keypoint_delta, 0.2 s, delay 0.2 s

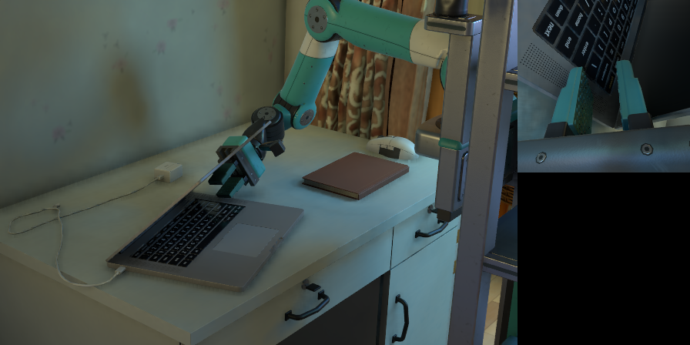R -64 649 1617, -49 44 -75, -45 -87 -21, 25. Camera 690, 1 36 93, 100 -1 0

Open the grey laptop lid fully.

R492503502509508493465462511
